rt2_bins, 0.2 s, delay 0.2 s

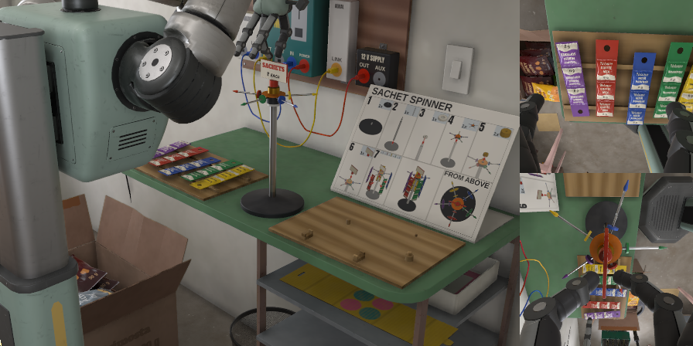R 543 -5 390, 0 0 -100, -100 -8 0, 13, tips 0 -16 145, 23 103 129, 0 15 146, -23 102 129. L 611 394 181, -1 1 -100, -8 -100 0, 126, tips 0 75 145, 23 -102 130, 0 -74 146, -23 -102 130. Base. Camera -553 -1020 682, 67 65 -37, 70 -72 0

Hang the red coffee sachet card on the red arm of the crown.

0 129 117 128 128 128 128 227 128 128 128 128 128 128 128 128 128 128 128 128 128 128 110 128 128 128 35 128 123 128 128 128 128 128 134 128 128 128 128 128 128 128
